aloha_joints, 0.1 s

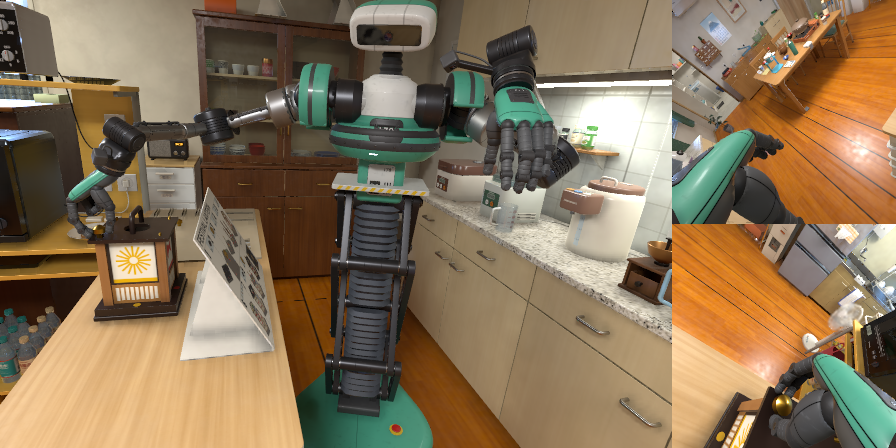R joints 10 71 -6 82 44 -83 70, 410 -622 1060, -7 14 -99, 26 -95 -16, 26, tips 14 27 124, 24 67 125, 6 68 125, -10 42 56, -22 42 51. L joints 61 33 -35 103 41 -103 37, 535 167 1268, 0 0 -100, -100 0 0, 96, tips 15 12 123, 21 -106 124, 4 -106 125, -13 -107 122, -28 -104 102. Torso joints 436. Base. Camera 1145 -35 1367, -95 -8 -32, -10 99 6
[1.072, 0.569, -0.613, 1.794, 0.716, -1.796, 0.653, 1.00, 0.015, 0.012, 0.123, 0.021, -0.106, 0.124, 0.004, -0.106, 0.125, -0.013, -0.107, 0.122, -0.028, -0.104, 0.102, 0.175, 1.231, -0.098, 1.436, 0.760, -1.456, 1.217, 0.27, 0.014, 0.027, 0.124, 0.024, 0.067, 0.125, 0.006, 0.068, 0.125, -0.010, 0.042, 0.056, -0.022, 0.042, 0.051, 0.436, 0.000, 0.000, 0.000]

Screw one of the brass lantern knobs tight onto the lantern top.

[1.072, 0.568, -0.614, 1.791, 0.715, -1.795, 0.652, 1.00, 0.015, 0.012, 0.123, 0.021, -0.106, 0.124, 0.004, -0.106, 0.125, -0.013, -0.107, 0.122, -0.028, -0.104, 0.102, -0.089, 1.330, 0.082, 1.455, 0.975, -1.190, 0.784, 0.37, 0.014, 0.021, 0.124, 0.024, 0.072, 0.125, 0.006, 0.072, 0.125, -0.010, 0.041, 0.060, -0.021, 0.040, 0.054, 0.436, 0.000, 0.000, 0.000]
